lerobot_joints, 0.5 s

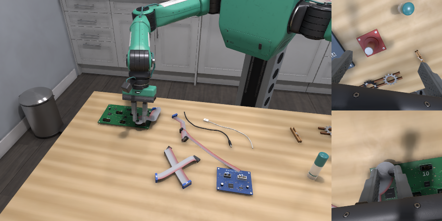R joints 85 16 -89 65 -98 73 16, 763 -44 45, 21 15 -97, 56 -83 0, 24. L joints 96 85 -81 108 95 -104 24, 464 522 188, 0 0 -100, 0 -100 0, 110. Torso joints 558. Camera 1176 503 603, -56 -56 -61, -70 71 -1
{"right_j1.pos": 84.9, "right_j2.pos": 16.2, "right_j3.pos": -88.6, "right_j4.pos": 65.4, "right_j5.pos": -98.3, "right_j6.pos": 73.3, "right_j7.pos": 15.5, "right_grip.pos": 22, "left_j1.pos": 95.9, "left_j2.pos": 85.0, "left_j3.pos": -80.7, "left_j4.pos": 108.0, "left_j5.pos": 95.2, "left_j6.pos": -104.1, "left_j7.pos": 23.7, "left_grip.pos": 100, "t1.pos": 557.8}

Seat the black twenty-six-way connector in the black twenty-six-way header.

{"right_j1.pos": 82.9, "right_j2.pos": 15.7, "right_j3.pos": -88.5, "right_j4.pos": 63.3, "right_j5.pos": -97.9, "right_j6.pos": 71.7, "right_j7.pos": 13.9, "right_grip.pos": 22, "left_j1.pos": 95.7, "left_j2.pos": 84.6, "left_j3.pos": -80.8, "left_j4.pos": 107.6, "left_j5.pos": 95.2, "left_j6.pos": -104.1, "left_j7.pos": 23.6, "left_grip.pos": 100, "t1.pos": 557.6}
